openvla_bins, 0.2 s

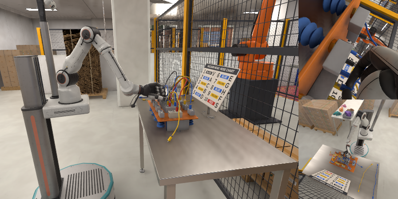R 132 -9 1241, 94 30 -19, 27 -25 93, 0, tips 26 51 155, 26 78 157, 9 65 88, -14 62 79, -32 60 72. Base. Camera 1368, -1 -96 -28

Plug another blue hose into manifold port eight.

128 131 129 128 128 128 0 128 128 128 128 128 128 128 128 128 128 128 128 128 128 128 128 128 128
